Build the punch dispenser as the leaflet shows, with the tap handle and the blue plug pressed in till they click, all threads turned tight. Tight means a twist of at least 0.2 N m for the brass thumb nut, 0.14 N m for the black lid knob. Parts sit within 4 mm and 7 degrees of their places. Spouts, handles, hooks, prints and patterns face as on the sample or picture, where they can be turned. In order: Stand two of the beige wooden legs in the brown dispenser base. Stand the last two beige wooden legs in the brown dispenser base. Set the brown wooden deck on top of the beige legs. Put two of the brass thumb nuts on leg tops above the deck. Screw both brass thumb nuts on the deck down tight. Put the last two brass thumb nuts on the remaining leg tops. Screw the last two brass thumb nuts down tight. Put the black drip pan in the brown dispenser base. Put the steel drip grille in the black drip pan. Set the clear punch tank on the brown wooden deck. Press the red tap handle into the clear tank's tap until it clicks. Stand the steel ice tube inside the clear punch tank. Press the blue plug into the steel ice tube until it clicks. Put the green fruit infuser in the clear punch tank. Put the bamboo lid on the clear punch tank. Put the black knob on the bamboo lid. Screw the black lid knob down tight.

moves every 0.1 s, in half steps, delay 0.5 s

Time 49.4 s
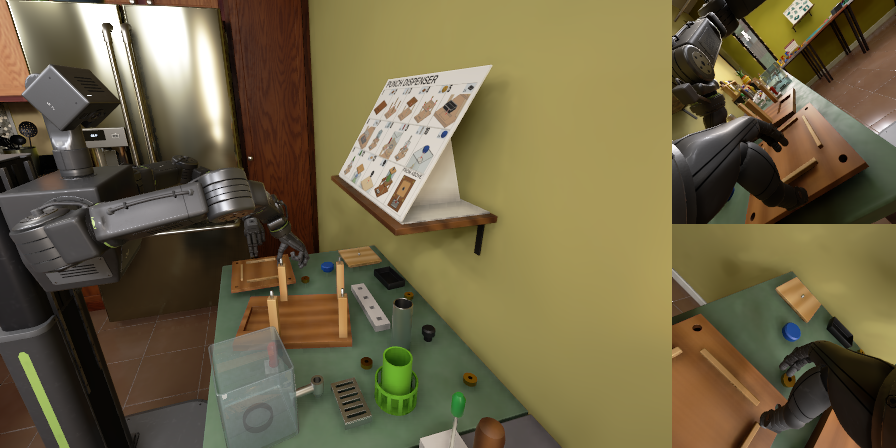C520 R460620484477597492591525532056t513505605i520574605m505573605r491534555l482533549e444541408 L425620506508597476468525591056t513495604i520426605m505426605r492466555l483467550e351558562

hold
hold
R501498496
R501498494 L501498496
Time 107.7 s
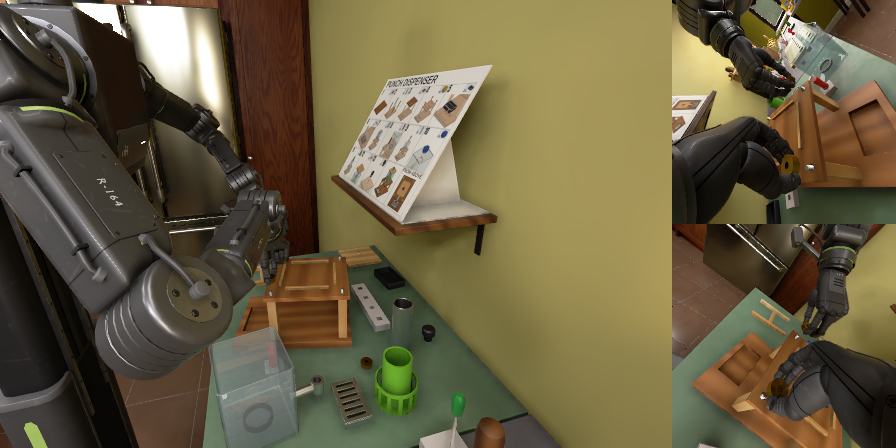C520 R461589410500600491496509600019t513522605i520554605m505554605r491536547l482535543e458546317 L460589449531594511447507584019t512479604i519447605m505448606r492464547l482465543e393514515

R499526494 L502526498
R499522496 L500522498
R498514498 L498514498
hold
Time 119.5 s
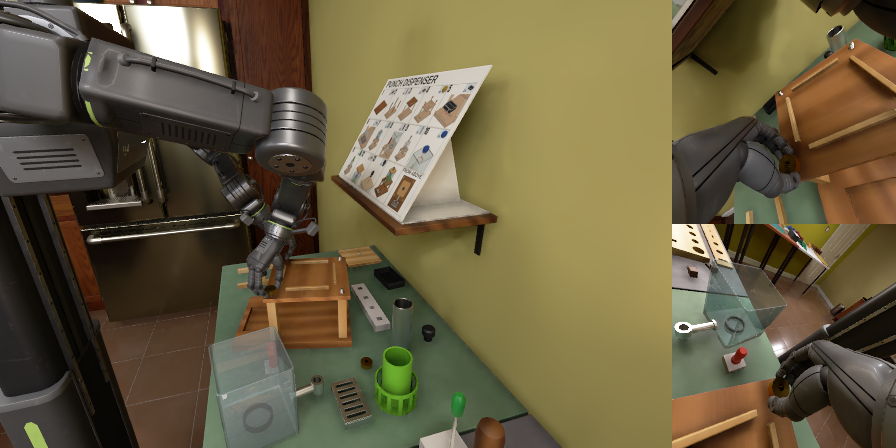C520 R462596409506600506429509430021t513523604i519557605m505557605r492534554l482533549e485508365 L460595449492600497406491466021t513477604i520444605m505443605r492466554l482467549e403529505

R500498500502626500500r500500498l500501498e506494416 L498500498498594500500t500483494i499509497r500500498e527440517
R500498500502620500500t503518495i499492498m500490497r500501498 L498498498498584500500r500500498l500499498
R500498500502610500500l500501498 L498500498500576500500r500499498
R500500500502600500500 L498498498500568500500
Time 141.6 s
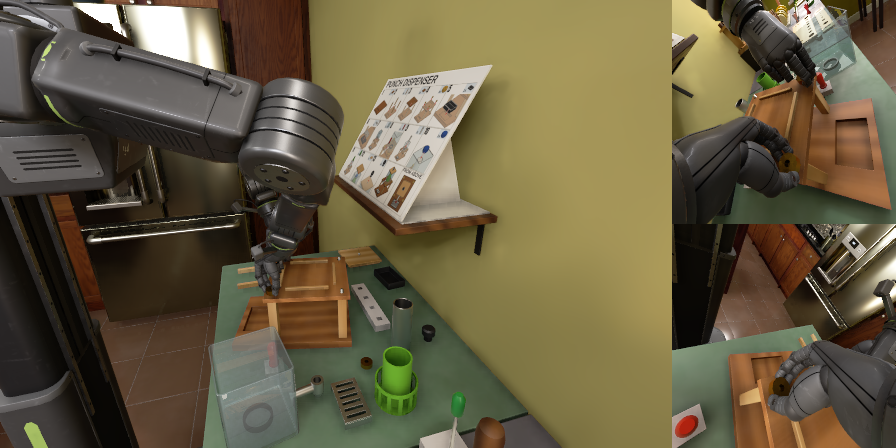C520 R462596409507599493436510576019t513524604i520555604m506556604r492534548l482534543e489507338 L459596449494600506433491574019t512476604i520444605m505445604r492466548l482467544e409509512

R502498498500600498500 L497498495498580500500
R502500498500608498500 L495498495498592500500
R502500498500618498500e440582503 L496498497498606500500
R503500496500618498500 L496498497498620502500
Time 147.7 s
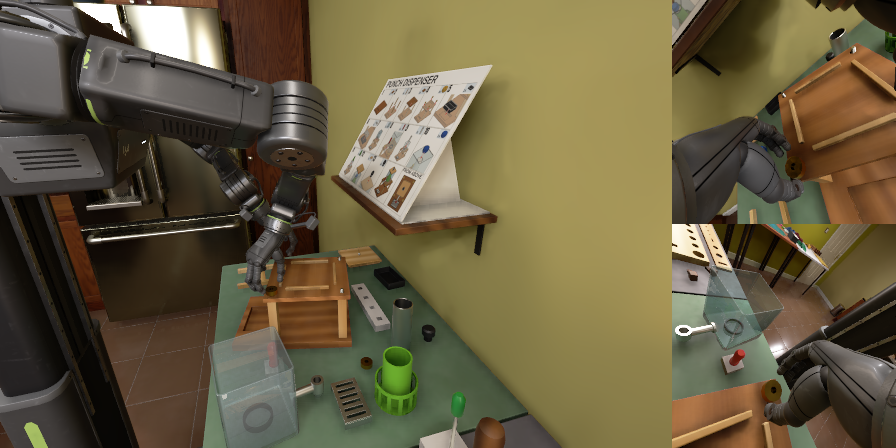C520 R461593409506600506430509429037t513514604i520564605m505564605r492534555l482533550e485506365 L460593449492600497407491465037t512486604i520436605m505436605r492466555l482467550e403528505

R498498498500552500500t501510498i500495499m500495499r500500498l501500498e508502471 L498498498500526500500l501500498e502480513
R496498499500592500500t501511498i500494499m500494499r500500498l501500498 L499498496500550500500t502484495i498511497m499509497r500500498l501499498
R498500500500618500500t501512497i499494499m499493498r500500498e517506424 L499498496500580500500r500500498
R498500500502628500500t502513496i499493498m499492497r500500498l500500498 L499498496500600500500t501484495r500500498l500500498
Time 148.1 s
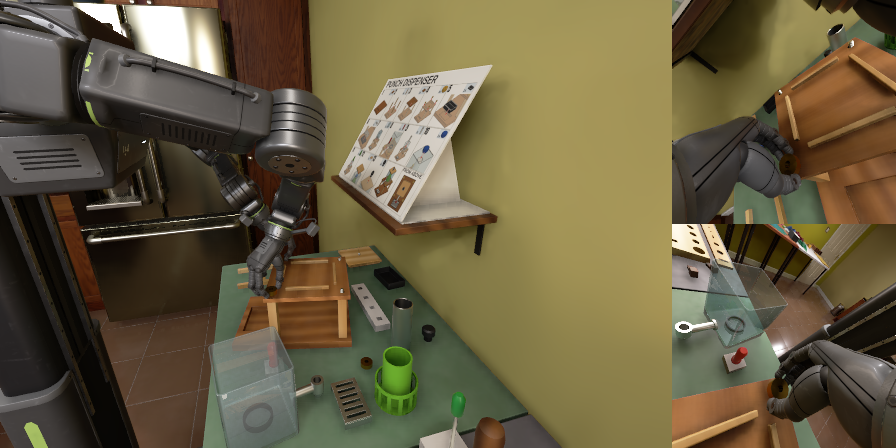C520 R462596409506600506430509429024t513521604i520557605m505557605r492534555l482533550e485509365 L459596449492600497407491465023t512479604i520443606m505443605r492466555l482467550e402530504

R498500500502632500500t502515496i499493498m499491497r500500498e514496413 L499498496500608500500
R500500500502632500500t503516495i499492498r500500498l500500498 L498498498500604500500t500483495m501507498r500500498l500500498
R500498500500626500500t503518495m500491497r500500498l500501498 L498498498498594500500
R500498500502618500500t503519494i499492498r500501498 L500498498498584500500
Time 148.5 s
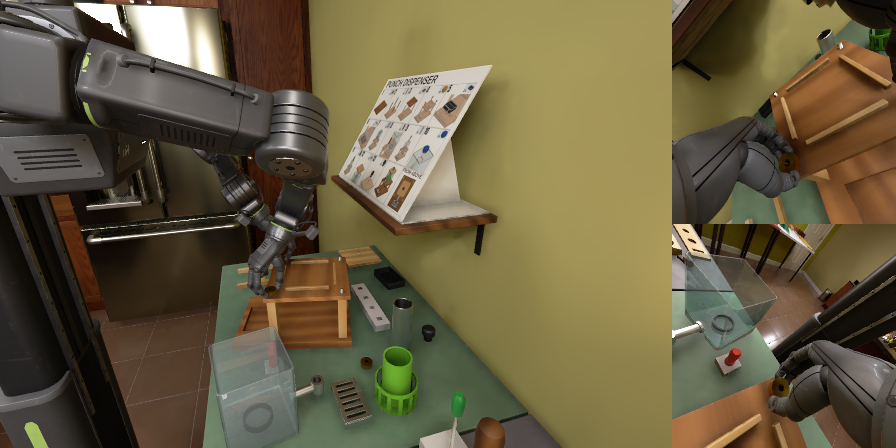C520 R461596409508600504415509448020t512523604i520555605m506556605r492534553l482533547e486509362 L459596449491600498403491477019t513476604i520444605m505444604r492466552l483467547e402527506

R500500500502608500500e505478454 L500498498498574500500i499510497r500499498l500499499e552442504
R498500498502600500500m500490496r500501499l500501499e499498451 L498498498500566500500
R498498498502594502500e489526439 L498498498500560500500
R496498499502592502500 L498498500500558500500e557452488
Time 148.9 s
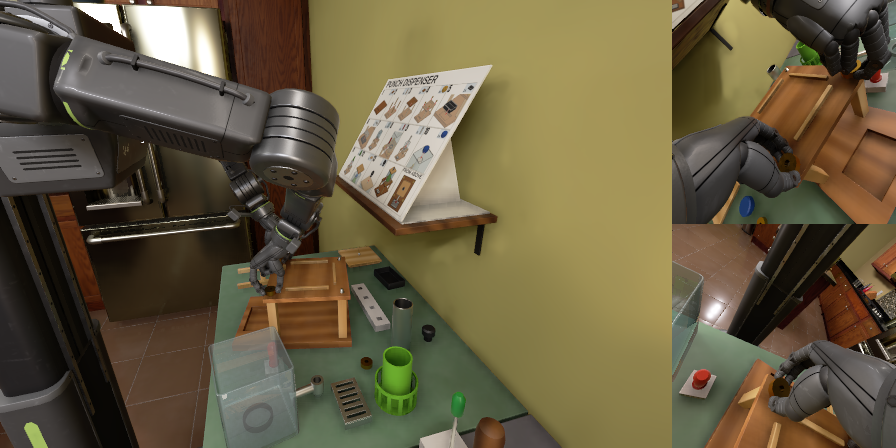C520 R461596409509600498402509519019t512523604i520554605m505555605r492534550l482533545e488509348 L459596448491600504407491535019t514476604i519444605m505445604r492467550l482467545e402518511

R498500500502588500500r500501499 L498498500502560500500e550466485
R498500500502588498500 L498498498502564500500r499499499l500499499e533490486
R500500500503588496500 L498498498500566500500
R502498498501592496500 L497498495498572500500
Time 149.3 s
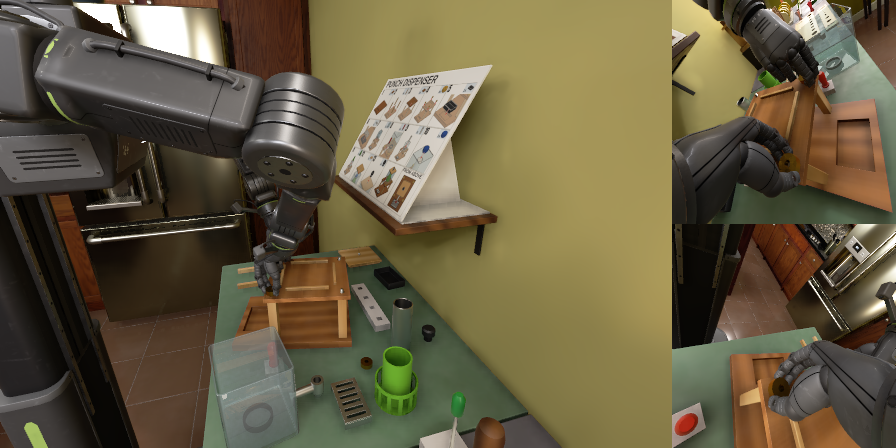C520 R462596409507599492434510574019t512524604i521554605m505555605r492535548l482535543e489506339 L460596448494600506432491572019t513476604i520444605m506445605r492466548l482466544e409509512

R502500498500600498500 L497498495498582500500
R502500498500610498500 L497498495498594502500
R503500496500620498500t504519494e442582507 L496498497498610502500
R503500496500614498500 L496498497498622502500
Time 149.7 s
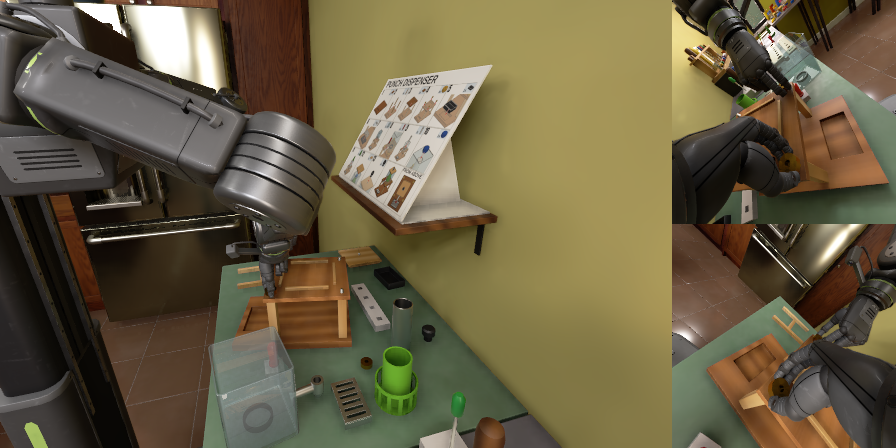C520 R461596409501600491478509597019t512523604i521554605m506555605r492536548l482535543e484516327 L460596449496600509460490591019t513476604i520444605m506445605r492465548l482466543e417503510

R503498496500582498500 L496498497498628500500e567512450
L496498499500630500500
Rt503515495i498493498m499493497 L496498499500632500500e577490437
Rt503514496i498494498m499493498 L498498500502620500500
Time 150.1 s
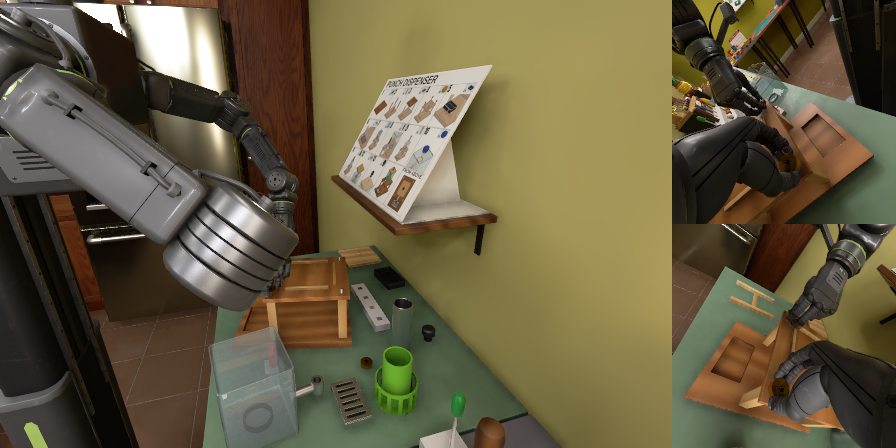C520 R461596409496600491533509594019t512523604i521554605m506555605r492536547l482535543e474531320 L460596449500600510504490599019t513476604i520445605m506445605r491465547l482465543e420505508

Rt503516495i498493498 L498498500502582500500t499482494i499509498r500499500
Rt503518494i498492498m500492497
Rt503520494m500491497
hold
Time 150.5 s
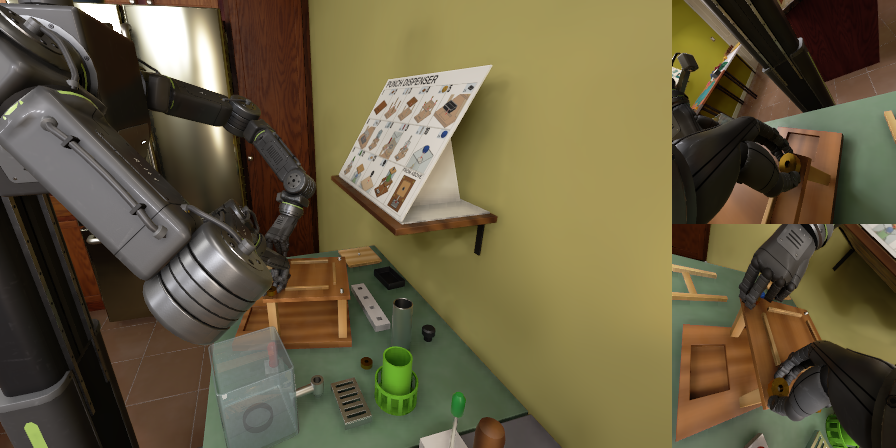C520 R461596409492600495574509566019t513523604i521554605m506555605r492536547l482535543e467540323 L460596449506600506568491573019t513477604i520445605m506446605r491465547l482465543e430508500

Ri499491497
Rt502517495i499492498m499492497 Lt498484495i499508498m499505498
Rt501508498i499496499m500496499 Lt499493498i500504499m500503499
R498500498t500499500i499500500m500501500 L498498498500500500500t500501500i500499500m501500500
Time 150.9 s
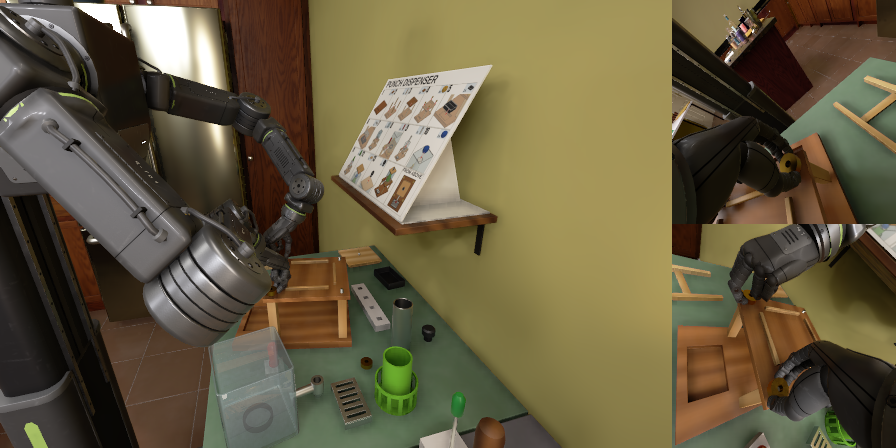C520 R462596409493600495576509565019t513523604i520554605m505555605r492536547l482535543e467541323 L460596449508600502596492528019t514477604i520445605m506446605r491464547l482465543e438507493

R498500498500500500500i500501500 Lm501499500
Rt500499500i500502500m500502500 Lt500501500i500498500m500498500
R498490498500490500500t500498500i500502500m500502500 L498490498500490500500t500501500i500498500m500497500
R498476500500476500500t500496500i500504500m500504500 L498476500500476500500t500503500i500496500m500496500
R498474502500444500500t500492500i499509500m500507500r500500501l501498502e538452485 L498474500500446500500t499508500i500493500m500492500r500501504l500501503e476484530
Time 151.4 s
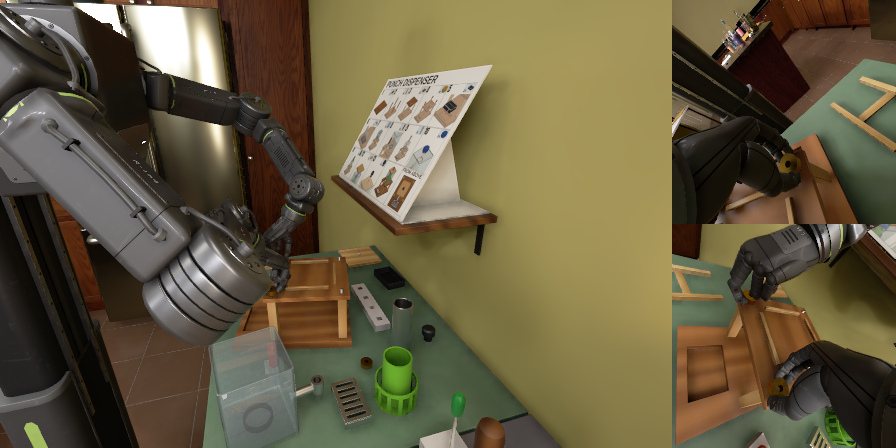C520 R462596409493600495576509565021t513522605i520555605m506556605r492536547l482535543e467541323 L460596449508600502596492527021t513478604i520445606m505446605r491464547l482465543e439507493

R496482501500410500500t500494500i500507500r500498505l501498503e552428483 L498482500500416500500t499506500r500501503e462488542
R496492501500382500500r500499504l500499504e563410490 L500492500500392500500r500502506l501502505e448494547
R496496499500370500500l500499503e570396509 L500498498500380500500i500498500r500500503l500500503e439498552
R496498499502364502500r500500502 L500498500500376500500r500500503
R496496499502364502500l500500501 L500498500500374498500r500500502l500500501
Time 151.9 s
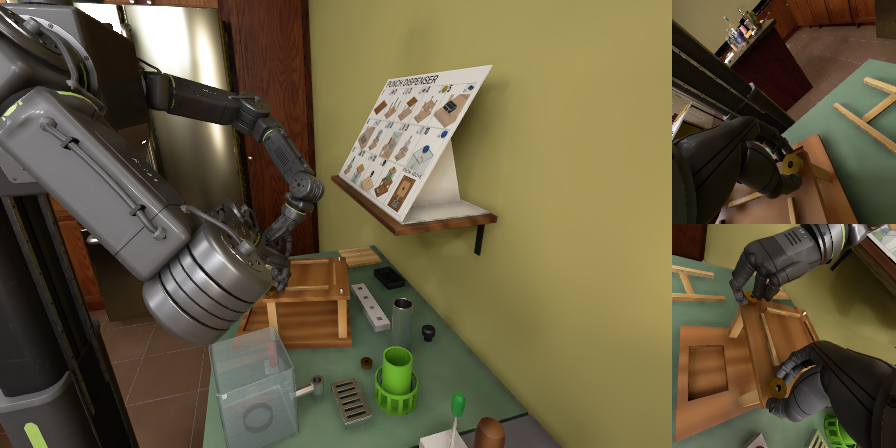C520 R462595409493600495572509568026t513520605i520558606m506558605r492536547l482535543e468540322 L460595448508600503595492531026t514480604i520442606m506442605r491464547l482465543e438506494

R500496498502370500500r500500502l500500501 L500498500500380498500l500500501e446484539
R506496499502378498500l500500501e543404594 L498498500498388500500
R508496500502378498500r500500502l500500501 L498498498498396500500r500500501l500500501e450498527
R502496498502374500500l500500501 L498498498498398500500r500500501e442516526
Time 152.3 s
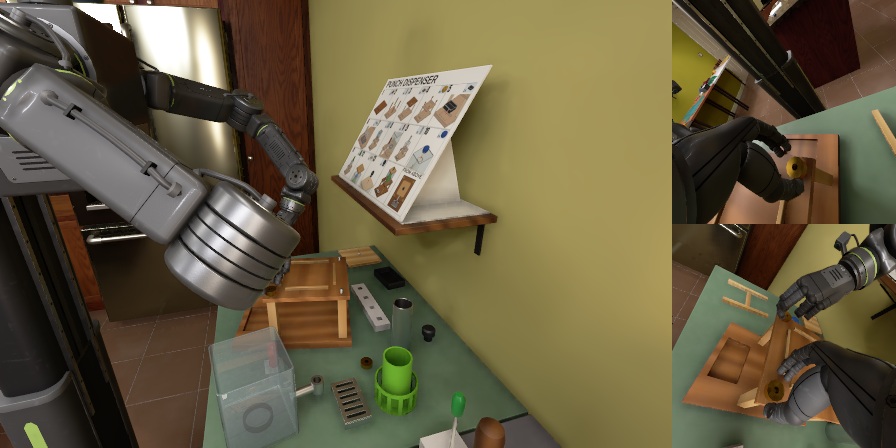C520 R461593409498600491522510597038t513514605i520565606m506564606r492534551l482533547e477527321 L460593448505600507565491576038t513486604i520436606m506436605r491466552l482467547e430504501

R496494499501386504500l500500501 L499498496498398498500
R492494499503424505500r500500501l500500501 L499498496498404498500
L501496496498420498500
L500496498498450498500
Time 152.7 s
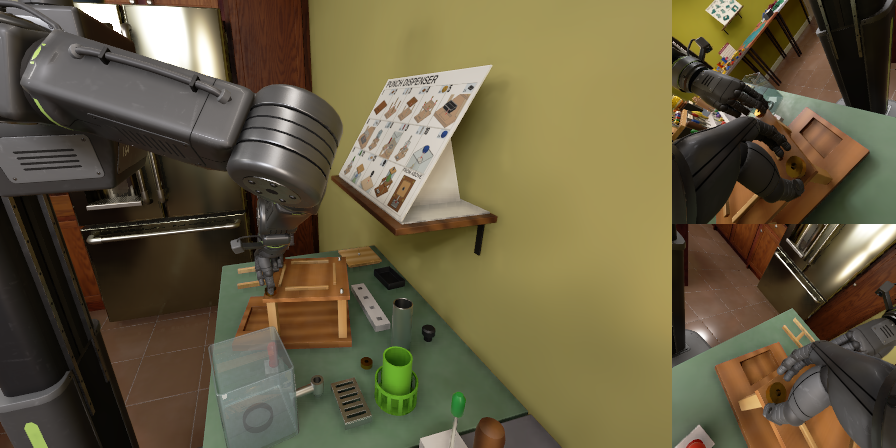C520 R460593409505599491448510585038t513514605i520565606m506564606r492534553l482533548e488507334 L460593449500600510501490600038t513486604i520435606m506436605r491466554l481466548e421502508

R498500498l501500501
R500500498
L500500498
hold
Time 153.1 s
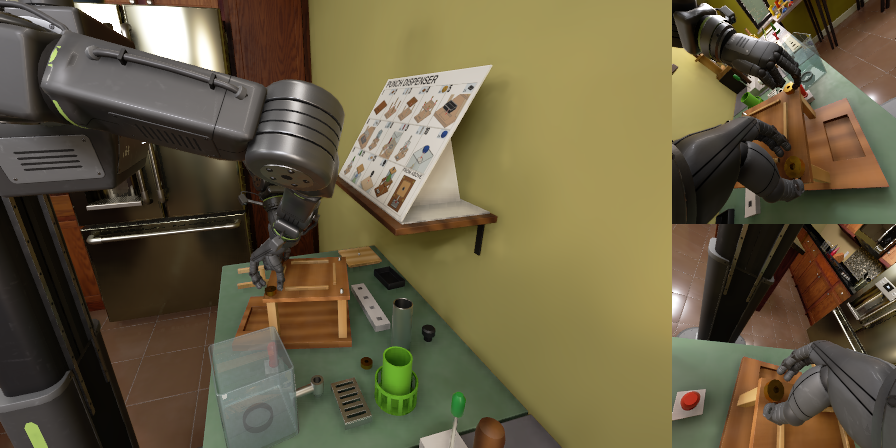C520 R461593409508600496408509538038t513514605i520565606m506564606r492534555l482533549e489508342 L460593449494600508446490584038t513486604i520435606m506436605r491466555l481466549e411506512

hold
hold
R498514498498500500500t499505500i500494500m500494500 L498514498502500500500t500495500i500506500m500505500l501501501
R498528498t499511500i500489500m500489500 L498526498t500489500i500511500m500510500
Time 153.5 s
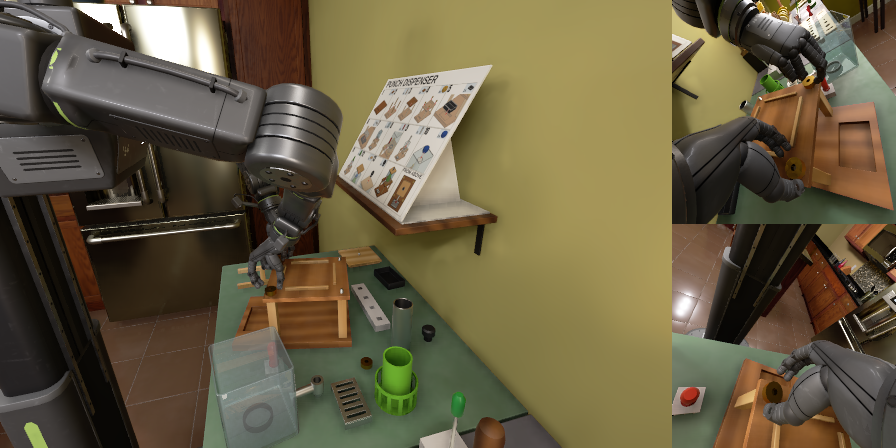C520 R461593409508600498406508533038t513514605i520565606m506564606r492534555l482533550e489508343 L460593449494600506429491570038t513486604i520435606m506436605r491466555l481466549e406510513

Rm500491500 L498524498t500488500i500512500m500511500
Rt501508499i499496499m499496499l500500499 L498512498t500493499i499504499m499503499
R498502498t502516495i499493498m499493497r500500498l500500498 Lt501485496i499506498m499506498r500500498l500500498
R498500498500508498500t503526490i498489496m499488494 L498500498500504500500t503475491i498510496m499509496l501500498
R498502498500540498500t503526490i499488496m500487495r500500497l501500498e503490482 L498500498500518500500t503474490i498512496m500511496r500500498
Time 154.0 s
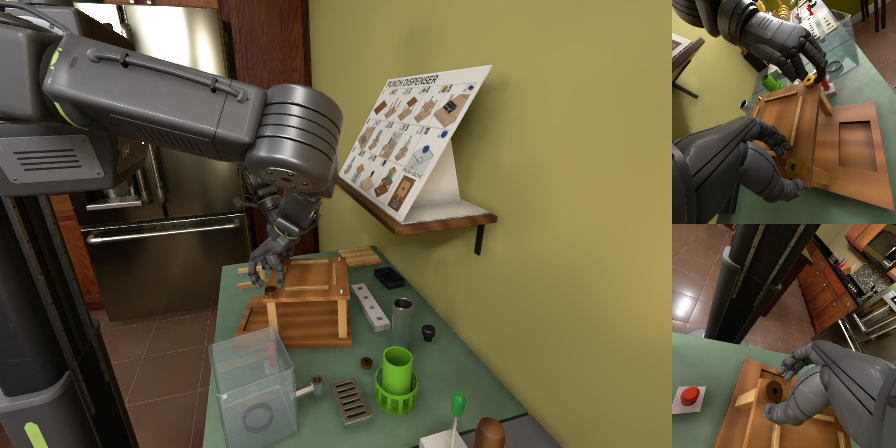C520 R461593409508600497406508533037t513514605i520564606m506563606r492534555l482533550e488509343 L460593449494600506429491570037t513486604i520436606m506436605r491466555l481467549e406510513

R500502500500574498500t503526490i498487496m500486495l501500498 L499500496500532500500t503473489i498513496m500513495r500500498l501500498
R500502500500594500500r500500498 L499500496500542500500r500500498
R500502498502600500500m499487495r499500498l500500498e502488460 L499500496500548500500r500500498l500500498
R498504498502598500500t504527489r499500498l500500498e492516448 L501502496500554500500t501474490r500500498l500500498e549466487
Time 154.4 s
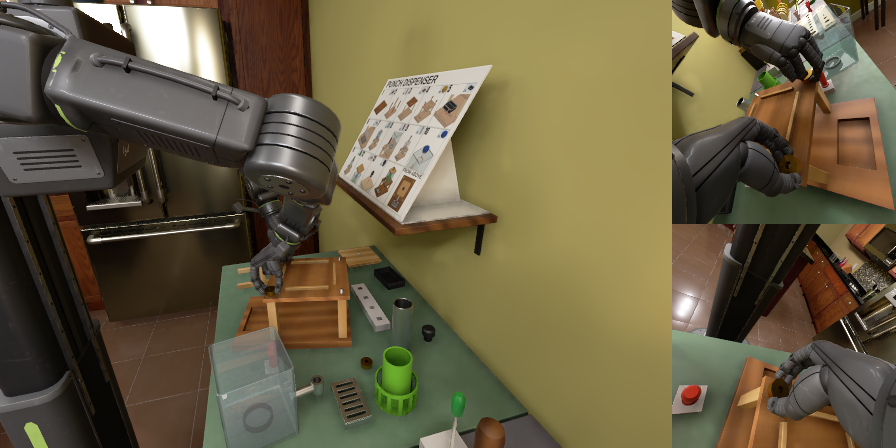C520 R461596409508600497406509533021t512522605i520556605m505556605r492534555l482533549e488511344 L460596449493600507429491570021t513478604i520445605m505444605r491466555l482467550e407512512

R498504500504592501500 L500502498500558500500
R500504500504568501500r500500498l500500498 L498502498500562500500t499474490m499511496r500500498l500500498
L497502495500564500500
Rt510526490r500501498 L496502497500570500500t497473489m500510496r500499498l500499498
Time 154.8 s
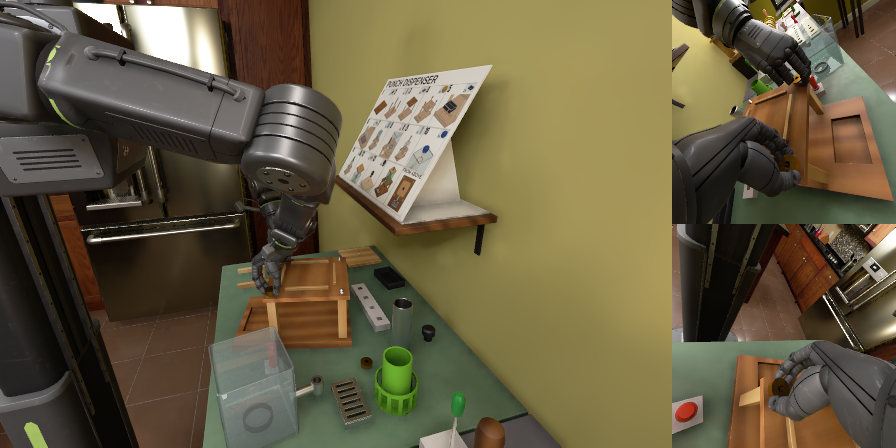C520 R461596409508599493422510562019t512523604i520554605m506555605r492534552l483533547e489508340 L460596449494600507440491580018t514476604i519446605m505445604r492466552l483467547e410509512

L498504498500574502500
Rt512527489l500501499 L498504498498556502500
hold
Rt512527489r500501499 L498502498500514500500t494473489i499512496r500499499l500499500
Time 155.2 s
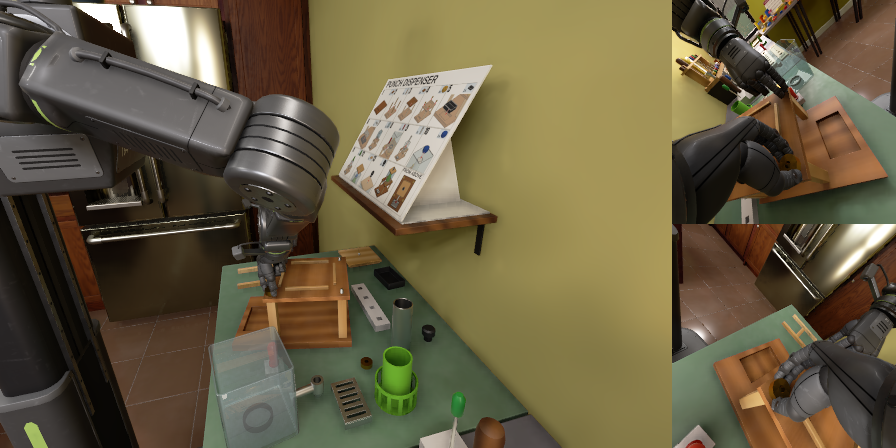C520 R461597409503600491462509592017t507524604i520553605m505555605r491534550l482533545e486512331 L460596449497600509468491594018t516476604i519446605m505447604r492466550l482467545e417504510

L498502498500506500500
hold
hold
Lt492473489m500508497
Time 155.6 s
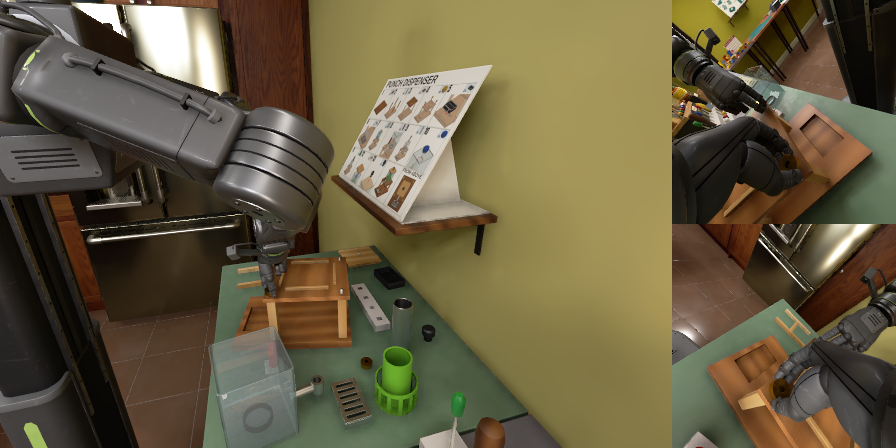C520 R461597409503600492468509594017t507524604i520553605m505555605r492535548l482533544e486514329 L460596449500600509506491599017t517477604i519446605m505447604r492465548l482466543e421506507

R500502498t506514496i499494498m500494498 L498502498500500500500t495486496i499506499m500504499
R498500498500500500500t499500500i500499500m500499500 L498500498t501500500i500501500m500501500
Rt500499500i500501500m500501500 Lt500501500i500499500m500499500
Rt500499500i500502500m500502500 L498500498t500501500i500499500m500498500
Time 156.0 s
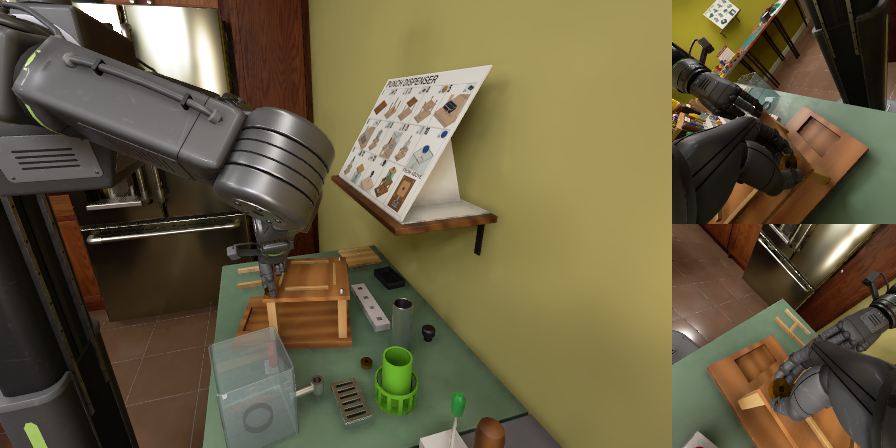C520 R461597409503600492468509594017t508524604i520553605m505554605r492536548l482534543e486514329 L460596449501600509511491599017t517477604i520446605m505447604r492464548l482465543e421507507

Rt501499500i500502500m500502500 Lt499501500i500498500m500498500
Rt501498500i500503500m500502500 Lt499502500i500497500m500497500
R498490498500492500500t503491500i500509500m500508500r500500501l500500502 L496490497500492500500t497508500i500491500m500491500r500500501l500500501
R498476500500480500500t503492500m500508500r500497503l500499503 L498476498500478500500t495509500i500492500r500503503l501502503
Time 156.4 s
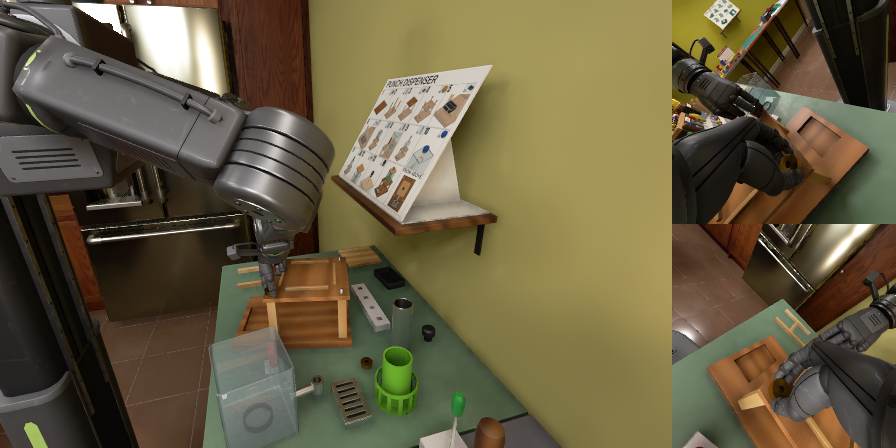C520 R461596409503600492468508594020t507522604i520554605m505555605r492536548l482534543e486514329 L460596449501600509511491599019t518478605i520445605m505447605r492464548l482465543e421507507

R498472500500470500500t503494500i500506500m500505500r500499505 L498472498500470500500t496506500m500493501r500501505l500502505
R498480500498468500500t502498500m500502500l501499504 L498480500500468500500t497502500l500501503
R498490500500474500500t502500500r500500503 L498490500500474500500t499499500r500500503
Rr500499502l500500503 Lt499499500l501500501
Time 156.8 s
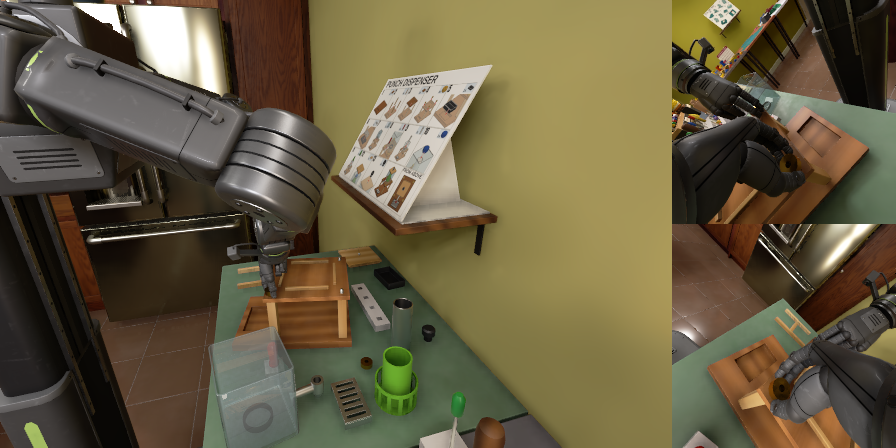C520 R461597409503600492468509594024t508521604i520557605m505558605r492536548l482534543e486514329 L460596449501600509511491599024t518480605i520443605m505444604r492464548l482465543e421507507

R496498497500494500500r500500502 Lr500500502
Rr500500502l500500501 Lr500500502
R496498497 Ll500500502
hold
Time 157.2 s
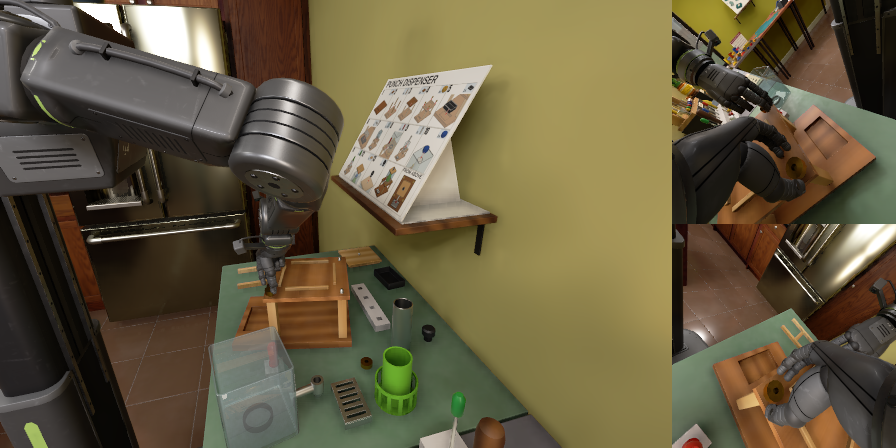C520 R461593409504600492453509588038t511514604i520564605m505565605r492534552l482533547e488508333 L460593449499600509495491599039t513487605i520436605m505436605r492466552l482467547e419504509

Rl500500501
hold
L498500500
hold
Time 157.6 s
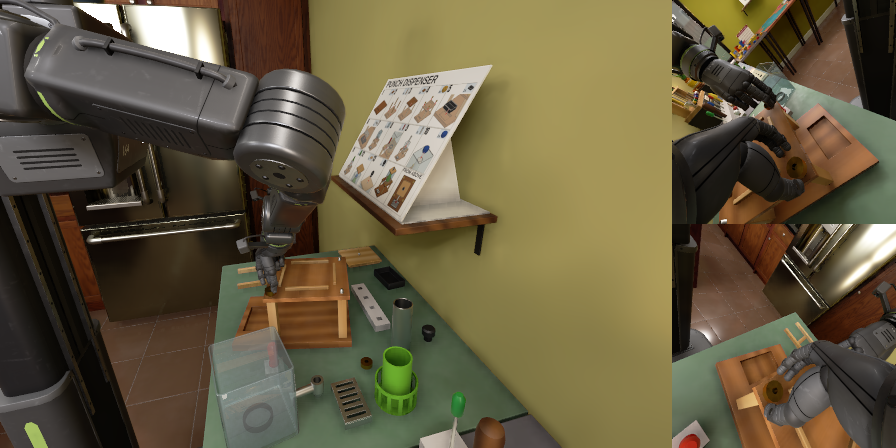C520 R461593409504600492450509586038t512514604i520564605m505565605r492534555l482533549e489506334 L460593449499600509491491599038t513486605i520435605m505436605r492466555l482467548e418504510

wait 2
R498516498t500505500i500495500m500495500 L496514499t500494500i500506500m500506500
R498528498t500511500i500489500m500489500 L494528499t500488500i500511500m500512500
R498526498t500511500i500488500m500488500 Lt500488500i500512500m500512500
R498512498t500501500i499499500m500499500 Lt500495499i500502499m500502499
Rt501509498i499497499m500497498r500500499l501500499 L498502498t501487496i499505498m500505497r500500499l500500499
Rt502519494i498493497m499493496r500500497l501500498 Lt502477491i498509496m500510495r500500497l500500498
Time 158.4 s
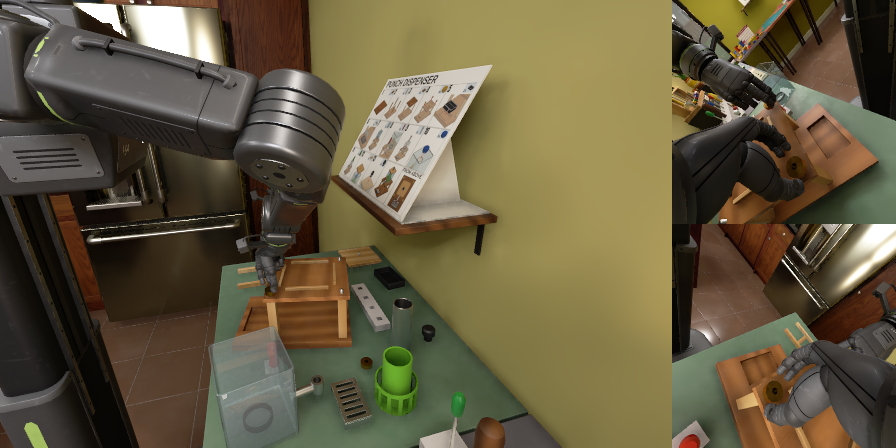C520 R461593409504600492450509586038t512514604i520564605m505565605r492534555l482533550e489506334 L460593449499600509491491599038t513486605i520436605m505436605r492466555l482467550e418504510

R498500498500502500500t503526491i499488496m499488495 Lt502477491i498510497l501500498
R498498500500508500500i499488496l501500498 L498498498500508500500t502476491i499510497m500512496l501500498e509500496
R496500499500536500500t503525490i499487496m500489496r500500498l501500498 L498500498500542500500t502475490i499511497m499512495r500500498l501499498e523506486
R496500499500568500500i498487496m500489496r500500498 L498500498500580500500r500500498l500500498
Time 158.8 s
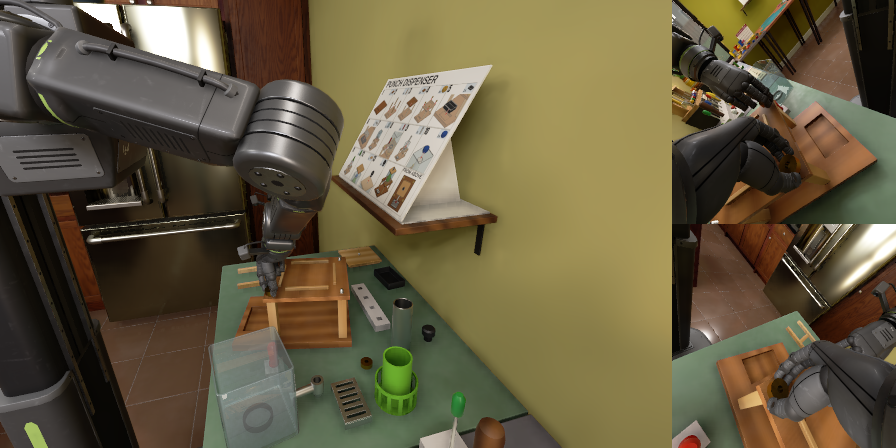C520 R461596409504600492450509586023t512521604i520556605m505557605r492534555l482533550e488508335 L460596449499600509491491599022t513478605i520445605m505444605r492466555l482467550e418506509

R496502499500594498500t504525490r500500498l500500498 L496502497500608500500r500500498l500500498
R500502498502606498500t507526490r500500498l500500498 L497502495500618500500e562514455
R504502499503604496500 L494502497500614500500t495477491i498512496r500500498l500500498
R504502499502594498500t513526490i498490497r500500498l500500498 L494502499500604502500t492477491i498513496m501507497r500500498
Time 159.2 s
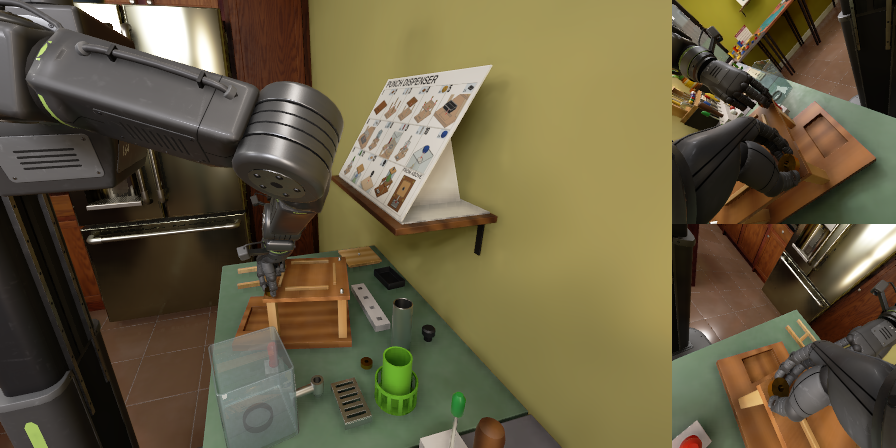C520 R461596409504600492452509587018t512524604i520555605m505554604r492534553l483533548e488508335 L460596449499600509494491599018t514476604i520446604m505445605r492466552l483467547e418506509

R504502499500572498500 L496502501500580502500t490476490l500499498
R502502498500550498500 L496502499502554502500t488476490r499499499
R502502498500528498500t516526490m499487495r500501499l500501499 L498502500502530500500
L496502499t485477490i499511496m502508497l500499499
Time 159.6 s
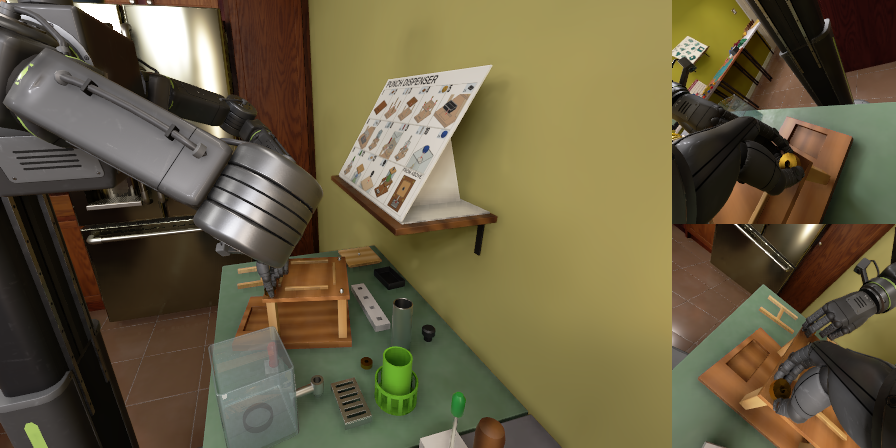C520 R460597409499600490500510600017t505524603i520552604m505555604r492533550l483533546e482521325 L460597449505600508549491587016t521475604i520445605m504448603r492466550l482467545e425508504

Rt518526489
Lt486479490i500507497r500499499
Rt519527489i497490496r499501499l500501499
hold
